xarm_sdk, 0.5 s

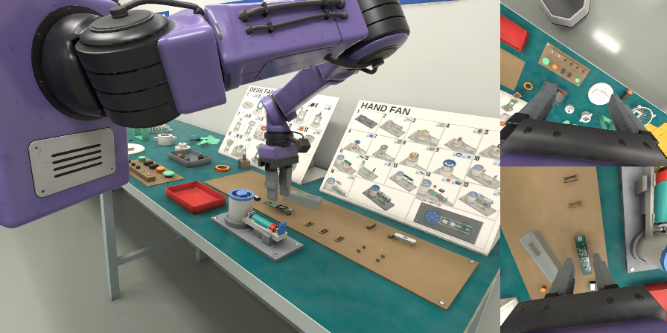R 498 -274 42, -4 -11 -99, -92 38 0, 35. L 510 280 329, 0 0 -100, 0 100 0, 94. Base. Camera -196 -498 342, 87 38 -31, 42 -90 6
right.set_servo_cartesian([498.0, -274.1, 42.1, -179.9, -6.9, -112.3])
right.set_gripper_position(320)
left.set_servo_cartesian([509.6, 279.8, 329.5, -180.0, 0.0, -180.0])
left.set_gripper_position(850)
base.move(0.0, 0.0, 0.0)

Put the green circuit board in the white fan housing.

right.set_servo_cartesian([498.5, -275.2, 15.9, -179.9, -6.9, -112.3])
left.set_servo_cartesian([509.8, 279.8, 329.4, -180.0, 0.0, -180.0])
base.move(0.2, 0.1, 0.0)
